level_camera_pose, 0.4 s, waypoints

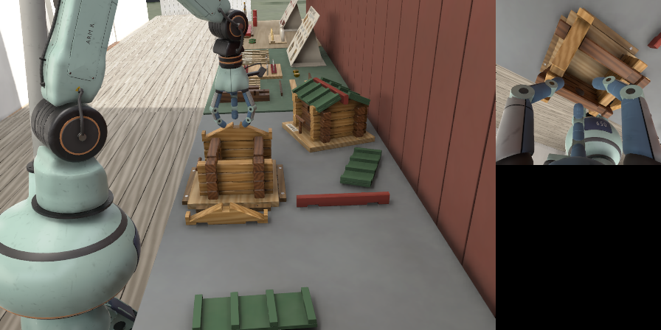R -55 417 1150, 0 100 6, -1 6 -100, 51, tips 0 -34 147, 29 17 147, -28 17 146. Base. Camera 604, -2 43 90, 100 5 0
R486604538500600506499506400051t500500500i500500500m500500500 B500500500

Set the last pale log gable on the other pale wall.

R483617499500600502497502400050
